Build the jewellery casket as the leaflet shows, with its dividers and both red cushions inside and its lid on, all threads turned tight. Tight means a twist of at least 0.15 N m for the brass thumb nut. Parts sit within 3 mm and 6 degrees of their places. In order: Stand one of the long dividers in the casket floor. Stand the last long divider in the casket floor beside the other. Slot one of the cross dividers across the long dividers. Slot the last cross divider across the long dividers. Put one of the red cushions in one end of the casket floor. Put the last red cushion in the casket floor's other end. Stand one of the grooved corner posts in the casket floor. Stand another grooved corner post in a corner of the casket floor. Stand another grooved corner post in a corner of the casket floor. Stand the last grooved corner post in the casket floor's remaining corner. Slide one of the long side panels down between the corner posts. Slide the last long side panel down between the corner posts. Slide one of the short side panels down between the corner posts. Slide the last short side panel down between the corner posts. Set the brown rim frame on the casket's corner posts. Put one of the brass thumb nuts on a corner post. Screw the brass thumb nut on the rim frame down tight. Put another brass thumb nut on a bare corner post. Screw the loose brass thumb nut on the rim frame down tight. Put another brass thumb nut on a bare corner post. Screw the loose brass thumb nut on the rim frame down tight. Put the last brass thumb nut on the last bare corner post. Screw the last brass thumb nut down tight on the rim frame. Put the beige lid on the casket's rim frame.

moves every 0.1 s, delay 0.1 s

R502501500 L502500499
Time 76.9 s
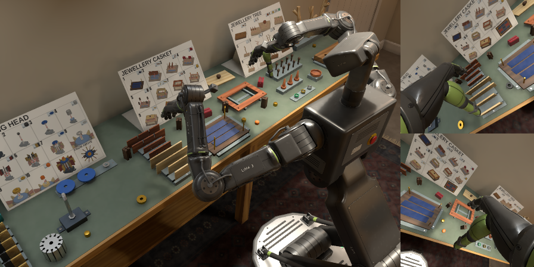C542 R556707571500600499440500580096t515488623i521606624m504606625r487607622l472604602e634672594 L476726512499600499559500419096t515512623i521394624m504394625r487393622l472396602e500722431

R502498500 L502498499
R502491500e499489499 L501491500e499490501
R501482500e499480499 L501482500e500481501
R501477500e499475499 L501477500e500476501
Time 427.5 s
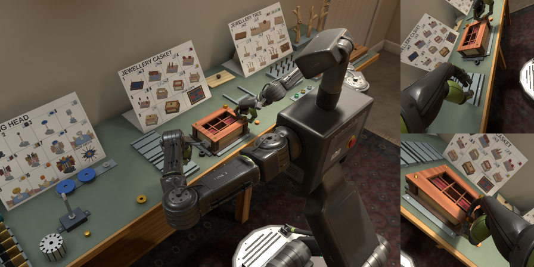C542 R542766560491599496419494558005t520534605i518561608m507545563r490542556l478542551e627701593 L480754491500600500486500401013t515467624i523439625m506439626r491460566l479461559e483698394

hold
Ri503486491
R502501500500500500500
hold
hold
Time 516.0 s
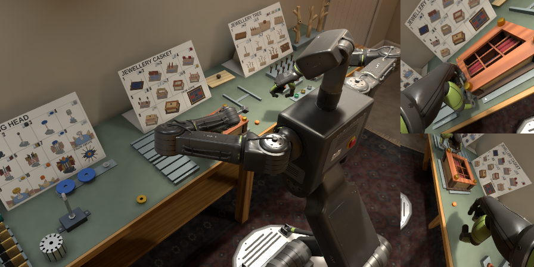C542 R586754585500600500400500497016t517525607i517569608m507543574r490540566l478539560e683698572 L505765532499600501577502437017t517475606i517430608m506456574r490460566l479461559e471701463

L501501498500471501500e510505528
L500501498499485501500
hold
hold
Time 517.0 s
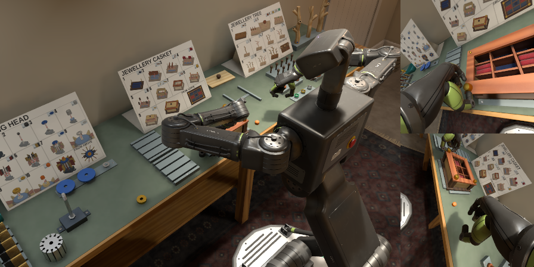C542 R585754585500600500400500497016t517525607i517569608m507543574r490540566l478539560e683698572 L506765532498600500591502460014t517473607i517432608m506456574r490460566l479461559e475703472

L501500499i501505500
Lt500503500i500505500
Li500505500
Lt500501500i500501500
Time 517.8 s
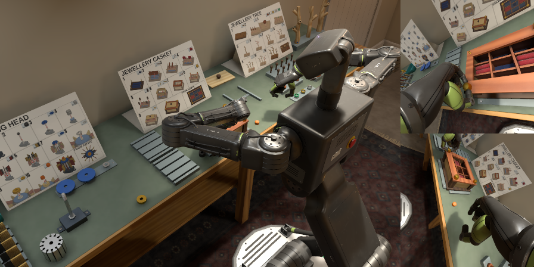C542 R586754585500600500400500497016t517525607i517569608m507543574r490540566l478539560e683698572 L507765532498600500591502460008t518470606i518439607m506456571r490460564l479461557e475703472

L500501499500505500500t502484493i503516492m500500497r500500497
L500501500500509500500t501484493m500500497l500500498
L500501500500511500500m500500497r500500497l500500498
L500501499500511500500t501484492i503517491m500500497l500500498
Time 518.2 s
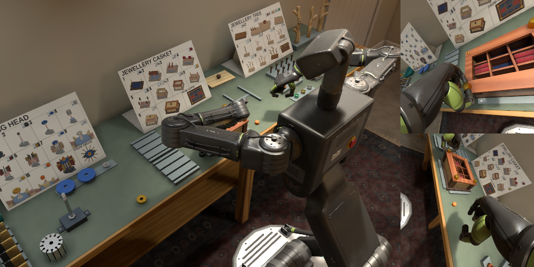C542 R586754585500600500400500497016t517525607i517569608m507543574r490540566l478539560e683698572 L507765532498600500588502452007t518470607i518439608m506456568r490460561l479460555e474702469

L500501499500511500500
L500501500500510500500i503517490m500500497r500499498l500499498
L501502500500507500500
hold
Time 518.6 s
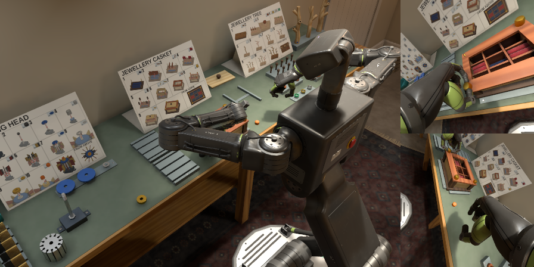C542 R585754585500600500400500497016t517525607i517569608m507543574r490540566l478539560e683698572 L507765532498600500580502440007t519470607i520438609m506456565r490460558l478460552e472701466

Li502517489m500499498r500499498l500499499
hold
L499501498501501500500
L499501499500503500500r500498499
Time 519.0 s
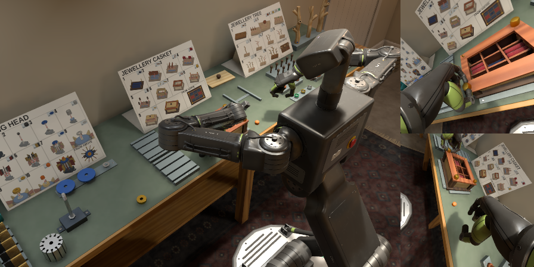C542 R586754585500600500400500497016t517525607i517569608m507543574r490540566l478539560e683698572 L507765532498600500579502438008t518470607i519438609m506455563r490459556l478459551e472701466

L499501499500506500500
L499501499500508500500
L500501499500508500500e497493493
L500501499500505500500
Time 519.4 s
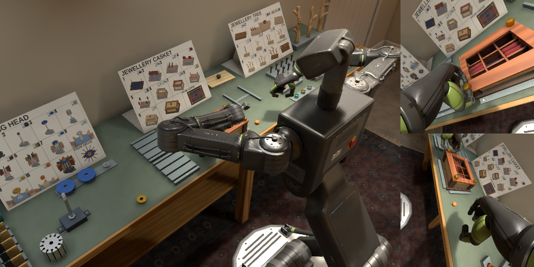C542 R586754585500600500400500497016t517525607i517569608m507543574r490540566l478539560e683698572 L507765532498600500573502432008t520470607i519438609m506455562r490457556l478458551e471700463

hold
hold
L500501499501503500500
L500501499501506500500
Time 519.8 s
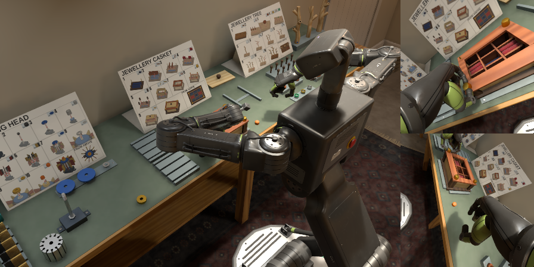C542 R585754585500600500400500497016t517525607i517569608m507543574r490540566l478539560e683698572 L507765532498600500570502429008t520470607i518438609m506455562r490457556l478458551e471700462

L500501499500508500500
L500501499500507500500
L500501499500505500500
Lt496484492
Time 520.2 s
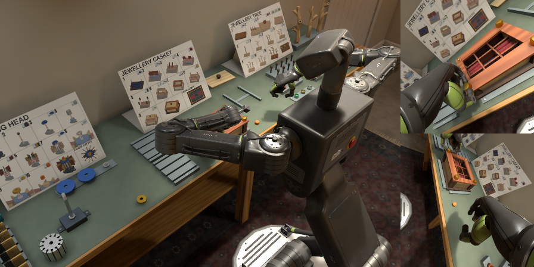C542 R585754585500600500400500497016t517525607i517569608m507543574r490540566l478539560e683698572 L507765532498600500563502423008t522470607i518438609m506455562r490457556l478458551e470699460

hold
hold
L500501499500504500500
L500501499500507500500
L500501499501506500500
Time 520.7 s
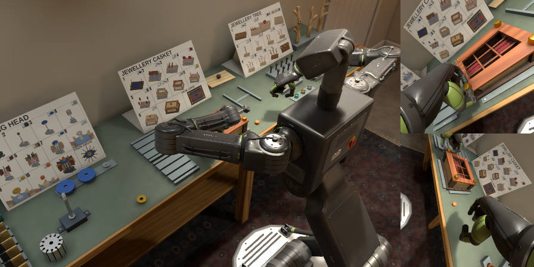C542 R586754585500600500400500497016t517525607i517569608m507543574r490540566l478539560e683698572 L507765532498600500561501420008t522470607i518438609m506455562r490457556l478458551e470699458

hold
L500501499500501500500
Lt495484491i504518488
hold
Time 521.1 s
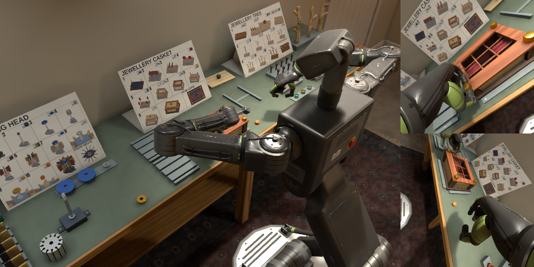C542 R586754585500600500400500497016t517525607i517569608m507543574r490540566l478539560e683698572 L507765532498600500558501418008t522470607i518438609m506455562r490457556l478458551e470699458

Lt496488494i503514492
Lt498496498i501505497
Lt500501500i500499500
Lt500504501i500497500
Lt500506501i500495500
Lt497506499i499493499m500501505r500502504l500501504
Lt497502499i500495499m500501506r500501504l500501503
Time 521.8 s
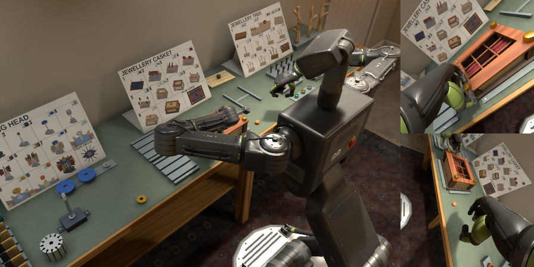C542 R585754585500600500400500497016t517525607i517569608m507543574r490540566l478539560e683698572 L507765532498600500557501418015t521475608i518434608m506455563r490457556l478459551e470699458

Lt497499499i500498499m500499507r500502507l501502506
Lt498498500m500500506l500500503
Lm500500505r500500503l500500503
Lm500501504r500500502l500500502
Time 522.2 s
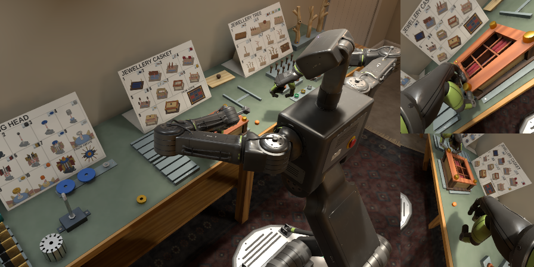C542 R585754585500600500400500497016t517525607i517569608m507543574r490540566l478539560e683698572 L507765532498600500557501418016t518475607i518431607m506456571r490460563l478460557e470699458

Lr500500502
hold
R500499500t499495500i499505500 L500500498r500500502l501500501
R502494504 L500491498
R504490512500501500500 L499481498500501500500l501501501
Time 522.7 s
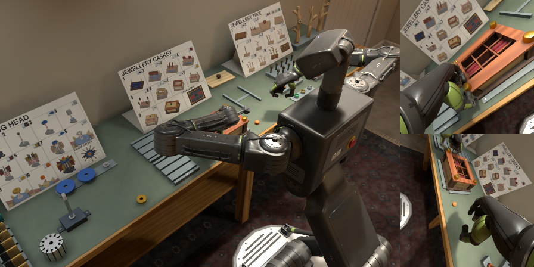C542 R586753586500600500400500497020t517523607i517571608m507543574r490540566l478539560e683698572 L507764532498600500557501418016t517475607i518431607m506457574r490459566l479460559e470698457

R508491524500507500500 L497471494500506500500e497476484
R510494536500512500500 L492468488500512500500
R512496543500515500500 L484477474500516500500
R513497546500516500500 L476489461500517499500
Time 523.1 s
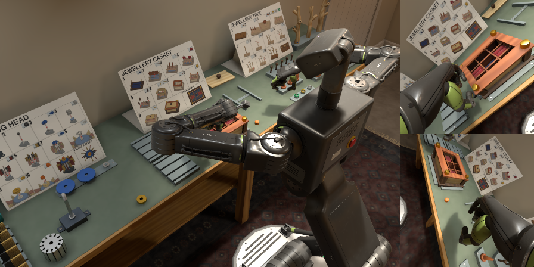C542 R590750601500600500401500513023t516520607i516574608m507543574r490540566l478539560e683697571 L503751526498600500544501410016t517475607i518431607m506457574r490459566l479461560e468690444

R513496548500517500500 L472494454500517499500
R513496548501517500500 L471495454500517499500
R513497549501517500500 L472495455500518500500
R513497549501517500500 L472495456500518500500
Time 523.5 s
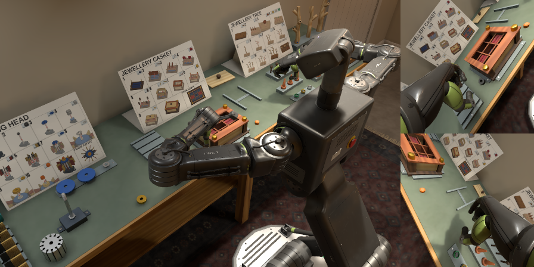C542 R594748620500600500406500534023t516520607i516574608m507543574r490540566l478539560e681697574 L493749509499600500523500403016t517475607i518431607m506457574r490459566l479461560e474693410

R514496549500517500500 L472495456500517500500
R514497549500517500500 L472495457500517500500
R513497549501517499500 L475496461500516500500
R513497548501517499500 L479497466500514500500
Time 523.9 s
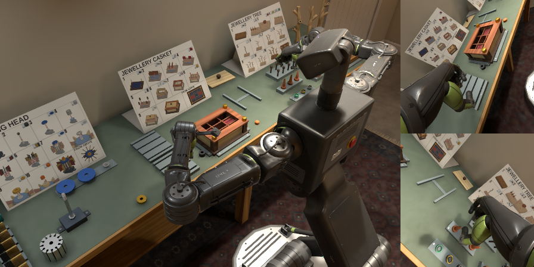C542 R601746644500600500420500559023t516520607i516574608m507543574r490540566l478539560e675697579 L480746489500600501495501400016t517475607i518431607m506457574r490459566l479461560e486698390

R511497543501515500500 L484498474499510500500
R510498536501513500500e483495511 L489499483499506500500e504502495
R508498527501509500500 L495500491e504503497
R505498518501505500500 Le502503499
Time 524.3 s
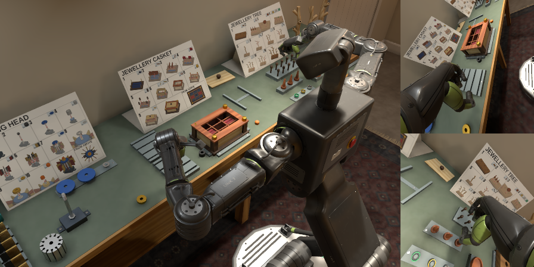C542 R604745659500600500431500573023t516520607i516574608m507543574r490540566l478539560e667696583 L475745481500600501485501401016t517475607i518431607m506457574r490459566l479461560e490699385

R502500509
R501500502500501500500
hold
hold
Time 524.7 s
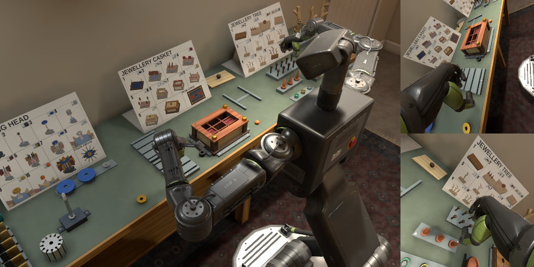C542 R605745663500600500434500575023t516520607i516574608m507543574r490540566l478539560e666696584 L475745481500600500485500401016t517475607i518431607m506457574r490459566l479461560e490700385

hold
hold
hold
R499500499
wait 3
L500501499 B500498500
B501493500
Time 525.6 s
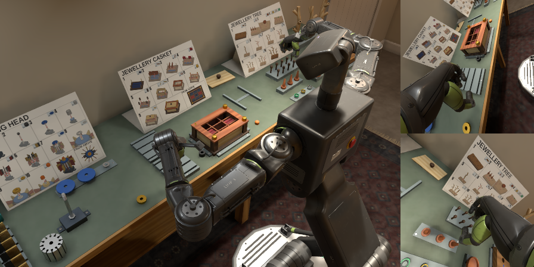C542 R605745663500600500434500575023t516520607i516574608m507543574r490540566l478539560e666696584 L475745481500600500485500401016t517475607i518431607m506457574r490459566l479461560e490700385

B503485500
R502502501500500500500 B504477500
B505469499
B505462499
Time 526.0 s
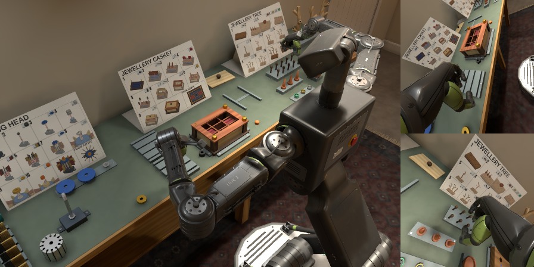C542 R609744668500600500434500575023t516520607i516574608m507543574r490540566l478539560e672696592 L480745486500600501485501401016t517475607i518431607m506457574r490459566l479461560e496700393

B506455499
B508449499
B509444498
B509441498
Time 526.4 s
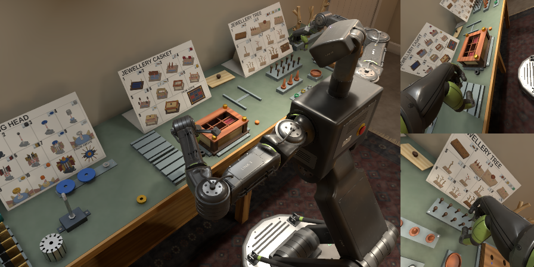C542 R626745687500600500434500575023t516520607i516574608m507543574r490540566l478539560e686696608 L496745506500600500485500401016t517475607i518431607m506457574r490459566l479461560e509699410

B509439499
B509437499
B510435498
B510435498
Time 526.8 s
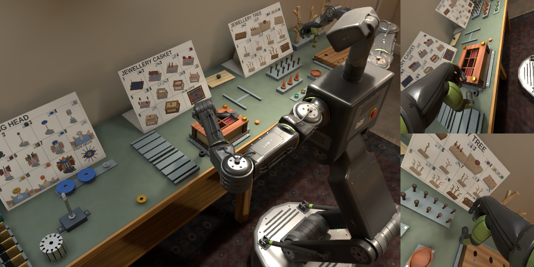C542 R641744705500600500434500575023t516520607i516574608m507543574r490540566l478539560e704696629 L510745524500600500484500401016t517475607i518431607m506457574r490459566l479461560e527700432

B510436499
B509438499
B509441498
B508444498
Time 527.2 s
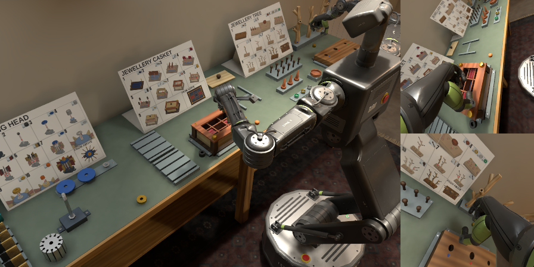C542 R661745727499600499435500576023t516520607i516574608m507543574r490540566l478539560e722696650 L529745547499600500484500401016t517475607i518431607m506457574r490459566l479461560e544700453

B508449499
B507455499
B506462499
B505469499
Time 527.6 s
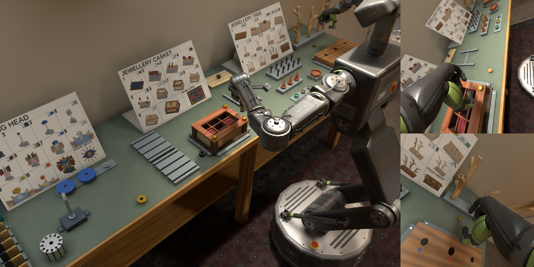C542 R674745743500600500435500576023t516520607i516574608m507543574r490540566l478539560e735696665 L542745563500600500484500401016t517475607i518431607m506457574r490459566l479461560e556700469

B504476500
B502483500
B501492500
hold
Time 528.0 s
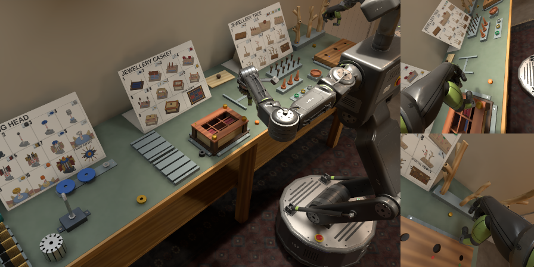C542 R681745751500600500435500576023t516520607i516574608m507543574r490540566l478539560e741696671 L549745571500600500483500401016t517475607i518431607m506457574r490459566l479461560e562700475

hold
hold
hold
hold
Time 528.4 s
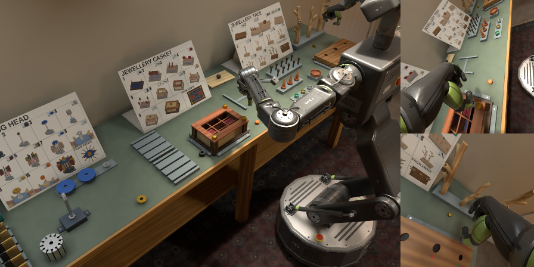C542 R681744750500600500435500576023t516520607i516574608m507543574r490540566l478539560e740696671 L548745570500600500484500401016t517475607i518431607m506457574r490459566l479461560e561700475

hold
hold
hold
R495507499
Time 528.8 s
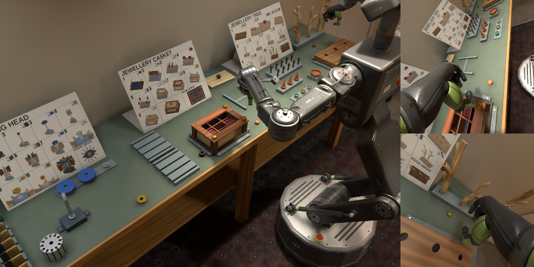C542 R681745751500600500435500576023t516520607i516574608m507543574r490540566l478539560e740696671 L548745571500600500483500401016t517475607i518431607m506457574r490459566l479461560e561700475

R490515499
R488525499
R490532500500499500500
R494539500
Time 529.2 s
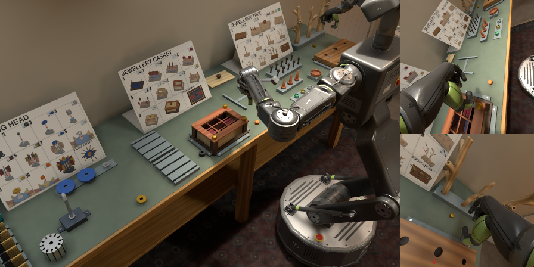C542 R676754750500600499435500576023t516520607i516574608m507543574r490540566l478539560e737698673 L548745571500600500483500401016t517475607i518431607m506457574r490459566l479461560e561700475

R498542500501499500500
R501540499
R501533499
R500524499500499500500
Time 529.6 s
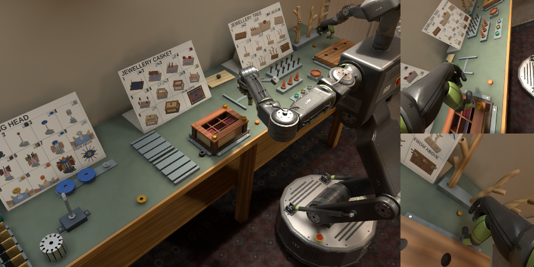C542 R676771750500600500434500575023t516520607i516574608m507543574r490540566l478539560e735704674 L548745571500600500483500401016t517475607i518431607m506457574r490459566l479461560e561700475

R501517500
R500509499
hold
R501500499
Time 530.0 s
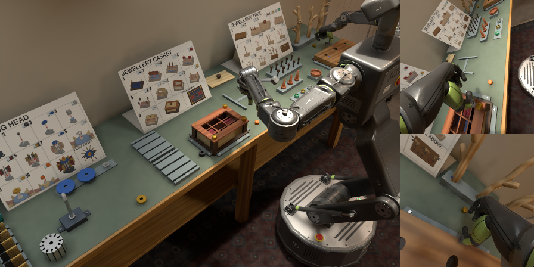C542 R676775750500600500433500574023t516520607i516574608m507543574r490540566l478539560e733705674 L548745571500600500483500401016t517475607i518431607m506457574r490459566l479461560e561700475

hold
hold
hold
R495500506
R489500512e481499508
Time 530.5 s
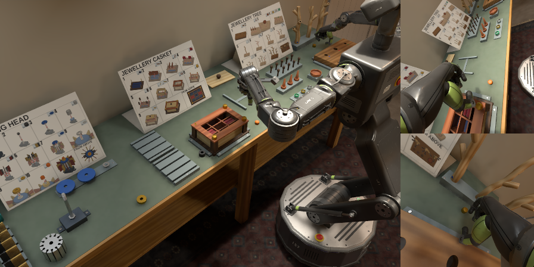C542 R674775752500600500433500575023t516520607i516574608m507543574r490540566l478539560e732706674 L548745571500600500483500401016t517475607i518431607m506457574r490459566l479461560e561700475

R486501516
R486500518
R487501514
R490500511501501500500
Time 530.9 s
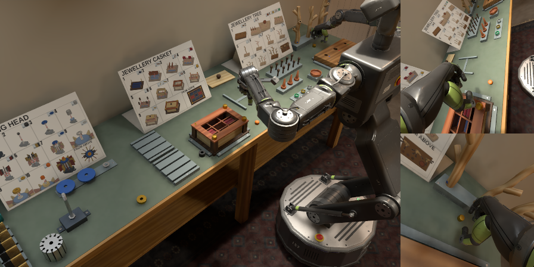C542 R668775759500600499433500574023t516520607i516574608m507543574r490540566l478539560e721708678 L548745571500600500483500401016t517475607i518431607m506457574r490459566l479461560e561700475

R496500506
hold
hold
R500501499
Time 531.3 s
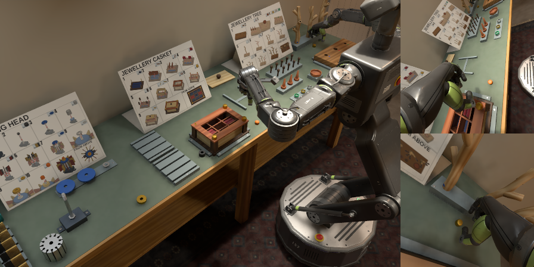C542 R668775760500600500434500575023t516520607i516574608m507543574r490540566l478539560e718708678 L548745571500600500483500401016t517475607i518431607m506457574r490459566l479461560e561700475

hold
hold
R500505500
R499510500
R499515499
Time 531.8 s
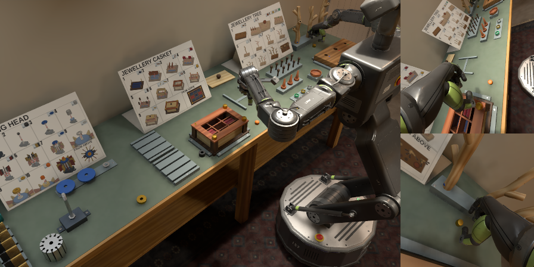C542 R667778760500600500434500575023t516520607i516574608m507543574r490540566l478539560e717709679 L548745571500600500483500401016t517475607i518431607m506457574r490459566l479461560e561700475

R500517499
R501518499
R501518499
R501521498
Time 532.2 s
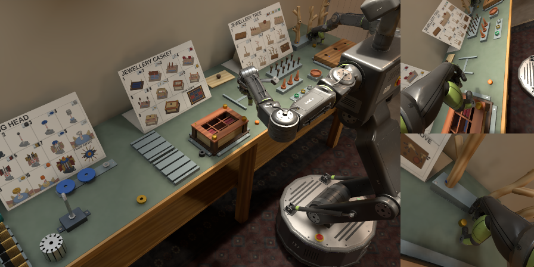C542 R667781760498600502434497575022t516520607i517572606m507543574r490540566l478539560e715713678 L548745570500600501483501401016t517475607i518431607m506457574r490459566l479461560e561700475

R501523498
R502523498i499502504
Ri499503505
hold
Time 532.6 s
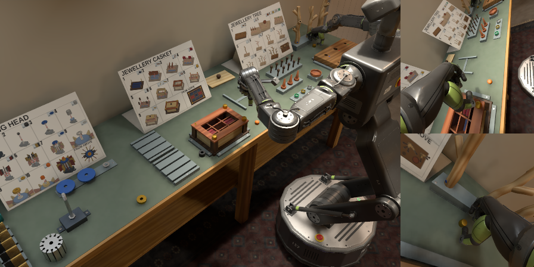C542 R667781761496600504435494575022t516520607i517571605m507543574r490540566l478539560e715714678 L548745570500600501483501401016t517475607i518431607m506457574r490459566l479461560e561699475

Ri499504506
hold
Ri498506507
Rt501506500i500499505
Rt501513500i501491503
Ri501490502
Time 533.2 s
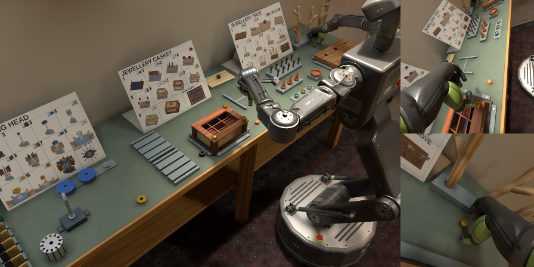C542 R666781761495600505435493575016t517526607i517569606m507543574r490540566l478539560e715714678 L548745570500600501483501401016t517475607i518431607m506457574r490459566l479461560e561699475

Rt500499499i500500501
Rt500498498i500499500m500500498r500500498l501500498
Rt500501497i500497499m500500497r500500497l501500497
Rt501505498i501495500m500500497r500500497
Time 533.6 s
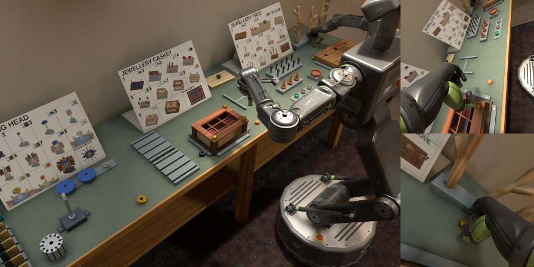C542 R666781761495600505435494575010t517530605i518567604m507544572r490540563l479539558e715714678 L548745570500600501483501401016t517475607i518431607m506457574r490459566l479461560e561700475

Rt501505499i501494501m500500497r500500497l501500497
Rm500500497r500500497
Rm500500497r500500497l501500498
Ri501494501m500500497r500500497l500500498
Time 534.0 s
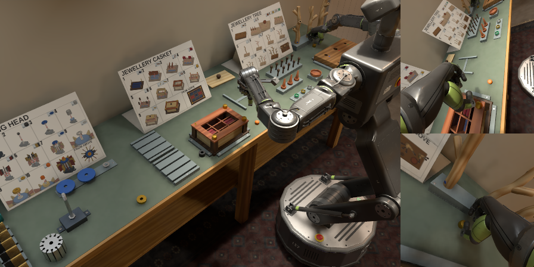C542 R666781761496600505435494576005t518534604i518565604m507544569r490540561l479539555e715714678 L548745570500600501483501401016t517475607i518431607m506457574r490459566l479461560e561700475

Rt500501500m500500497l500500498
Rt500501499m500500497r500501497l500501498
Rt500502499i501493500m500500497l500501498
hold
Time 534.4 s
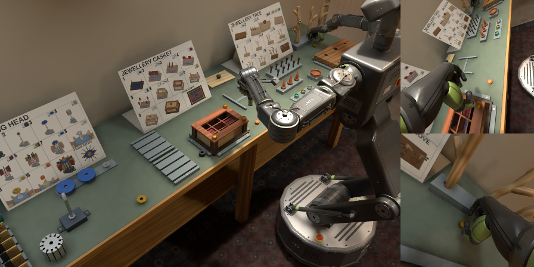C542 R666781762496600504435494576003t518536603i518565604m507544564r490541557l479540552e715714678 L548745570500600501483501401016t517475607i518431607m506457574r490459566l479461560e561700475

Rt500501500m500501498r499501499l500501499
hold
Rm500501499r500501499l500501499
R504523494495498495500r500502499l500501499
Ri501493500
hold
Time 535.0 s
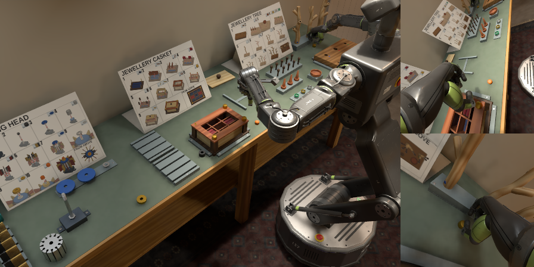C542 R666781762496600504435494575002t518538604i518565604m507545563r490543556l478542551e715714678 L548745570500600501483501401016t517475607i518431607m506457574r490459566l479461560e561700475

hold
hold
hold
Rt500501500
hold
hold
hold
hold
hold
hold
Ri501493500
hold
R504523494
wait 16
R504521494
R504514494
R504506494
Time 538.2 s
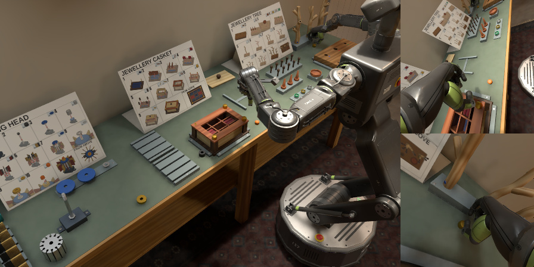C542 R666781761497600504434495575002t518538604i518565605m507545563r490543556l478542551e715713678 L548745570500600501483501401016t517475607i518431607m506457574r490459566l479461560e561700475

R505494493i501492499
R507484492t500501500i501493500
R510481489t500502499i500496500e523481497
R515491482t499496503i499503503m500499508r500498507l501498507e528485495
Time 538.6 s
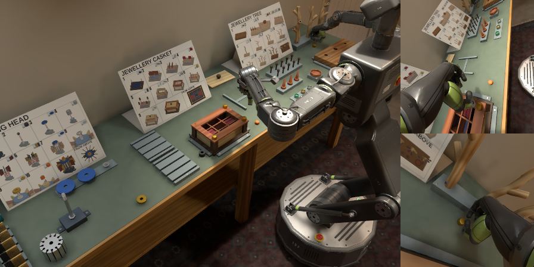C542 R670776757500600500434500575000t518539603i519556605m507545563r490543556l478542551e722708678 L548745571500600500483500401016t517475607i518431607m506457574r490459566l479461560e561700475

R514498483e525490493
R510499487r500498506
R505491493r500500502
R502479497t500499500m500500502r500500502l500500502
